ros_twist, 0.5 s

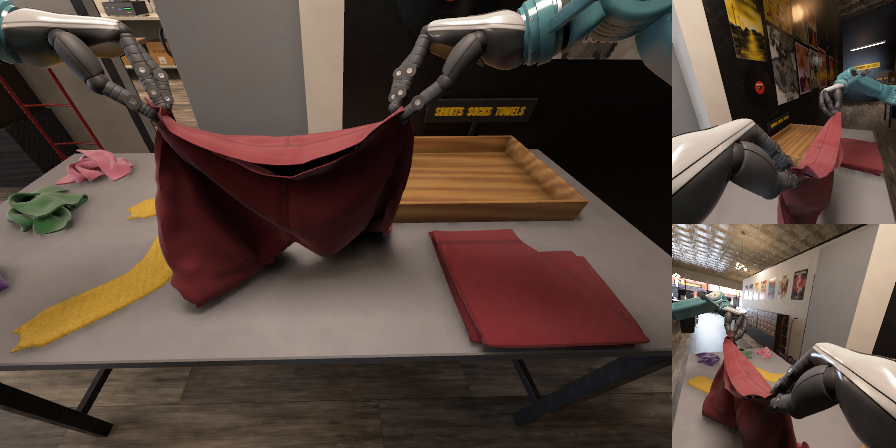R 535 -84 1161, -20 61 -77, 76 59 27, 0, tips 13 37 125, 22 49 125, 6 52 126. L 534 225 1162, -21 -61 -77, -76 60 -27, 0, tips 14 -36 124, 21 -48 125, 4 -48 126. Base. Head 0 43. Camera 188 0 1279, 73 0 -68, 0 -100 0

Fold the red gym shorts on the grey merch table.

right_twist: {linear: {x: 0.030, y: -0.003, z: 0.157}, angular: {x: 0.45, y: 0.18, z: -0.26}}
right_gripper: {position: 0.000}
right_thumb: {thumb_x: 0.000, thumb_y: 0.000, thumb_z: 0.000}
right_index: {index_x: 0.000, index_y: 0.000, index_z: 0.000}
right_middle: {middle_x: 0.000, middle_y: 0.000, middle_z: 0.000}
left_twist: {linear: {x: 0.030, y: 0.004, z: 0.157}, angular: {x: -0.45, y: 0.17, z: 0.26}}
left_gripper: {position: 0.000}
left_thumb: {thumb_x: 0.000, thumb_y: 0.000, thumb_z: 0.000}
left_index: {index_x: 0.000, index_y: 0.000, index_z: 0.000}
left_middle: {middle_x: 0.000, middle_y: 0.000, middle_z: 0.000}
cmd_vel: {linear: {x: 0.000, y: 0.000}, angular: {z: 0.000}}
head: {pan: 0.00, tilt: 0.00}
